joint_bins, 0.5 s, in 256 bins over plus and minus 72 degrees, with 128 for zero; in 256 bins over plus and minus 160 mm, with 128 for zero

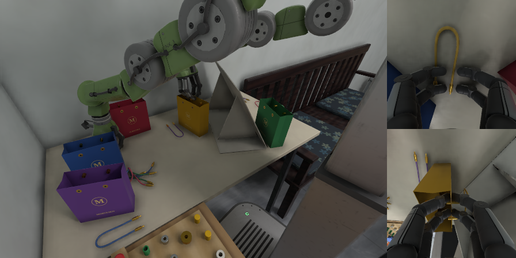R joints -21 11 52 28 135 137 -120, 472 -15 141, -31 0 -95, 1 -100 0, 0, tips 18 -7 146, 18 5 146, -18 5 146, -18 -7 146. L joints 18 22 27 21 151 84 -97, 539 362 -2, -4 6 -100, 55 -83 -7, 17, tips 18 16 130, 18 -16 131, -18 -16 130, -18 16 130. Torso joints 819. Base. Camera -81 477 509, 60 -54 -59, -67 -74 -2

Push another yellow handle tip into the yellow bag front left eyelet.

128 128 128 128 128 128 128 0 128 128 128 128 128 129 128 128 128 128 128 128 128 128 128 128 128 128 128 9 128 123 128 128 134 128 128 135 128 128 122 128 128 128 128 128
